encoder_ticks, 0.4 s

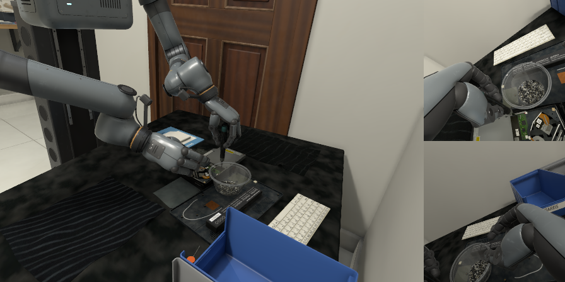R joints 36 48 -73 101 151 32 -16, 545 -19 634, 30 81 -50, 94 -35 1, 8, tips 17 29 123, 25 64 125, 6 44 75, -13 40 67. L joints 11 25 -47 101 -11 -77 72, 522 125 622, 1 3 -100, -95 -31 -1, 8, tips 16 -34 123, 24 -58 124, 6 -59 124, -14 -43 56. Torso joints 527. Base. Camera 883 -469 960, -50 74 -44, 81 59 7
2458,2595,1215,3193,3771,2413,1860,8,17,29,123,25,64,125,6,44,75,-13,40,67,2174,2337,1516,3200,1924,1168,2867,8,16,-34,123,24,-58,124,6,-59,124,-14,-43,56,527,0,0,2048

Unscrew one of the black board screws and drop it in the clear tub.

2459,2596,1215,3194,3773,2413,1860,8,17,29,123,25,64,125,6,44,74,-13,40,66,2263,2599,1439,3280,2320,1524,2388,0,22,-70,106,22,-38,114,6,-40,113,-13,-42,57,526,0,0,2048
